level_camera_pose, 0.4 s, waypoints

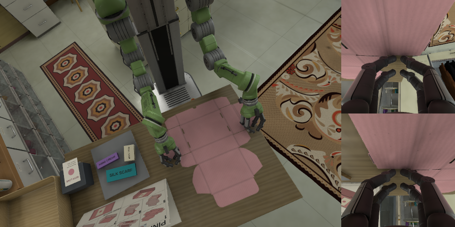R -105 866 103, 22 81 -54, 93 0 37, 8, tips 18 -12 147, 18 12 146, -18 12 147, -18 -12 147. L 290 866 254, 21 82 -54, 93 0 38, 7, tips 18 12 146, 18 -11 146, -18 -12 147, -18 12 147. Base. Camera 1771, -12 92 37, 99 13 0
R474716276522581446593500537008t500500500i500500500m500500500r500500500 L572717314521582446593500538007t500500500i500500500m500500500r500500500 B500500500

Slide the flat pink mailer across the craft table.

R473717277521582447593500537010t501499501i500501501 L572717315521582447593500538011t501501500i500497502 B423500500
